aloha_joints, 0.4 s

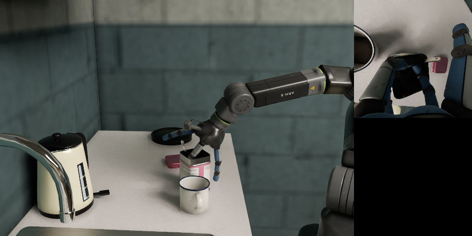R joints -83 -44 -67 125 120 -48 -55, 487 -19 100, 57 8 -82, 13 -99 0, 0, tips 0 -8 144, 101 0 140, 1 8 145, -101 0 139. Camera 65 935 555, 42 -86 -29, -90 -44 0
[-1.449, -0.767, -1.162, 2.188, 2.100, -0.845, -0.967, 0.00, 0.000, -0.008, 0.144, 0.101, 0.000, 0.140, 0.001, 0.008, 0.145, -0.101, 0.000, 0.139]

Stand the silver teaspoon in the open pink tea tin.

[-1.444, -0.763, -1.164, 2.198, 2.090, -0.836, -0.960, 0.13, 0.000, -0.017, 0.147, 0.101, 0.000, 0.140, -0.001, 0.019, 0.147, -0.102, 0.000, 0.139]
